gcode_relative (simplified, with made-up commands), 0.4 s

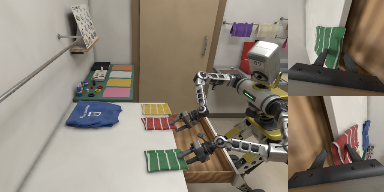R 593 4 772, 81 -10 -57, 57 -7 82, 65. L 633 284 779, 81 -11 -58, -57 7 -82, 52. Base. Camera 960 928 1526, -15 -87 -48, -99 16 2

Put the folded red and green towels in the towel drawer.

T1 G91 G1 X1.9 Y-0.3 Z2.4 A0.0 B0.0 C-0.5 S55.2
T2 G91 G1 X2.2 Y-0.1 Z1.5 A0.0 B0.0 C0.0 S43.8
